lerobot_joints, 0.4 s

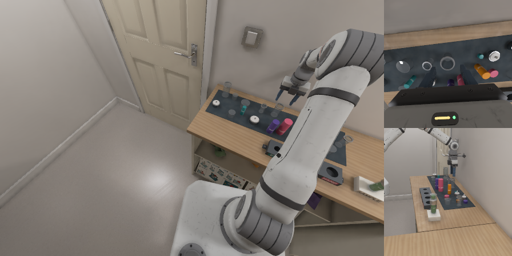R joints 17 43 82 0 55 0, 659 -179 985, 0 0 -100, -29 -96 0, 60. Torso joints 549. Base. Camera -7 166 1568, 55 12 -83, 22 -98 0
{"j1.pos": 16.7, "j2.pos": 42.7, "j3.pos": 81.9, "j4.pos": 0.3, "j5.pos": 55.4, "j6.pos": -0.3, "grip.pos": 55, "t1.pos": 548.9, "forward.pos": 0.0, "left.pos": 0.0, "turn_left.pos": 0.0}

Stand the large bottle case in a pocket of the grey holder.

{"j1.pos": 16.6, "j2.pos": 43.2, "j3.pos": 82.1, "j4.pos": 0.4, "j5.pos": 54.6, "j6.pos": -0.2, "grip.pos": 55, "t1.pos": 549.0, "forward.pos": 0.0, "left.pos": 0.0, "turn_left.pos": 0.0}
